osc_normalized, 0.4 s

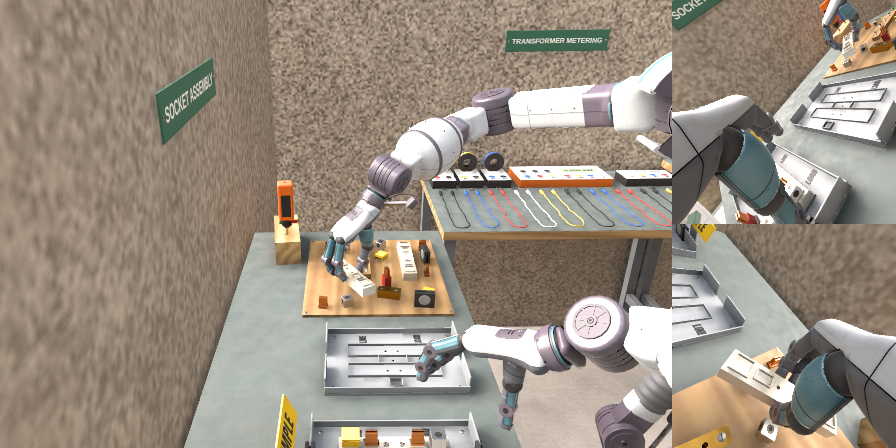R 777 -126 929, 4 2 -100, 83 56 4, 30, tips 21 33 153, 34 83 154, 9 84 154. L 557 345 971, 31 -4 -95, -84 45 -30, 119, tips 21 14 152, 30 -130 154, 6 -130 154. Base. Camera 698 1068 1592, 9 -91 -41, -100 -9 -1

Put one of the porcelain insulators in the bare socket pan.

[-0.181, 0.381, 0.000, -0.007, 0.009, 0.442, 0.74, 0.000, 0.000, 0.000, 0.000, 0.000, 0.000, 0.000, 0.000, 0.000, 0.000, 0.000, 0.000, 0.000, 0.000, 0.000, -1.00, 0.000, 0.000, 0.000, 0.000, 0.000, 0.000, 0.000, 0.000, 0.000, 0.000, 0.000, 0.000]
